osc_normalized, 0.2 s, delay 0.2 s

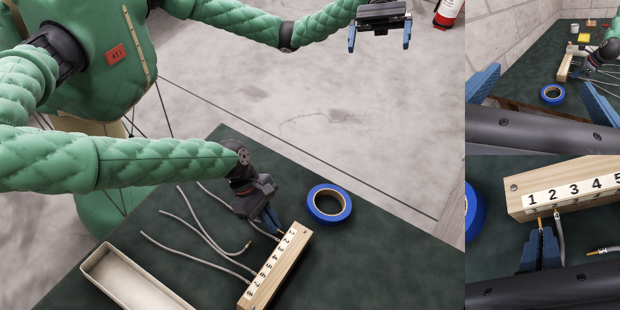R 767 -274 28, 62 -10 -77, -15 -99 0, 5. L 833 122 318, 21 -96 -18, -94 -15 -31, 110. Camera 881 -739 875, -28 57 -78, 89 45 1

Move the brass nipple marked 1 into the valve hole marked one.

[0.000, 0.000, 0.000, 0.000, 0.000, 0.000, 1.00, 0.000, 0.000, 0.000, 0.000, 0.000, 0.000, -1.00]
